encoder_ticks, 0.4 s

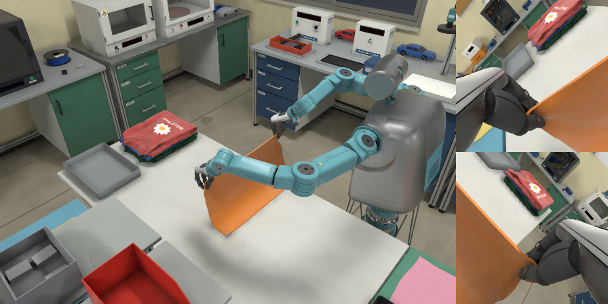R joints 112 -19 -93 73 61 -83 87, 491 194 205, 7 1 -100, 99 14 7, 0, tips 14 38 125, 22 50 125, 4 49 126. L joints -49 96 65 65 -76 56 158, 507 651 206, 8 1 -100, -100 -4 -8, 0, tips 14 -37 125, 22 -48 125, 4 -47 125. Torso joints 249. Base. Camera -338 1391 1204, 55 -58 -60, -74 -67 -4
3321,1834,988,2880,2746,1103,3038,0,14,38,125,22,50,125,4,49,126,1486,3135,2783,2787,1189,2690,3850,0,14,-37,125,22,-48,125,4,-47,125,249,0,0,2048

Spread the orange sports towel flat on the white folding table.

3236,1835,995,2831,2651,1129,2996,0,19,72,109,19,28,114,5,38,119,1467,3199,2669,2723,1318,2581,3796,0,19,-70,109,18,-28,115,5,-37,119,250,0,0,2048
